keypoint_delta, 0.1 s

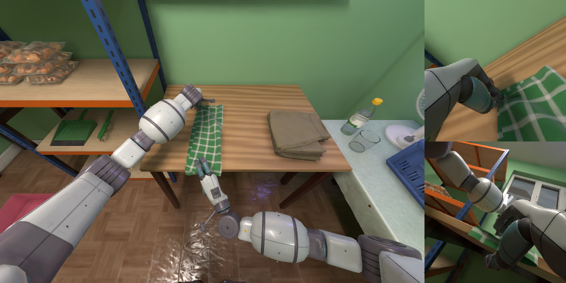R -55 622 330, -39 36 85, -14 -93 34, 71, tips 21 12 153, 30 103 154, 6 103 154. L -85 587 740, -2 97 24, 7 24 -97, 0, tips 19 -51 153, 31 -62 155, 5 -56 152. Base. Head 0 52. Camera 1385, 0 78 62, 100 0 0

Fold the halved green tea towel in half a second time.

R485503507499496501500505499t500500500i500500500m500500500 L498499508502503484502506485t507465483i497526487m502506496 B500500500
